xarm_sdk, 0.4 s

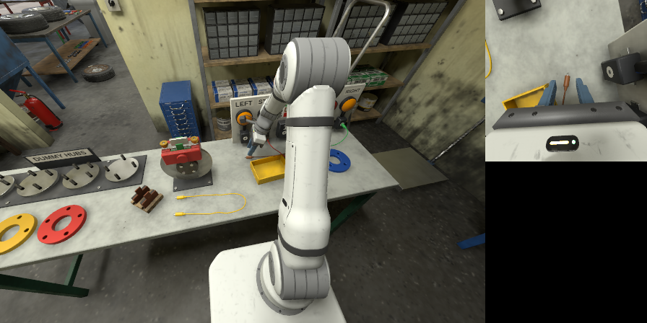R 572 -4 66, 5 32 -94, 99 -17 0, 39. Base. Head -10 49. Camera 1 136 654, 65 -12 -75, -18 -98 0
arm.set_servo_cartesian([571.7, -4.3, 65.9, -179.9, -19.2, 80.4])
arm.set_gripper_position(299)
base.move(0.0, 0.0, 0.0)
head.move(-10.4, 48.9)

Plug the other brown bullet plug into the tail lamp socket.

arm.set_servo_cartesian([571.7, -2.3, 69.9, -180.2, -10.9, 68.2])
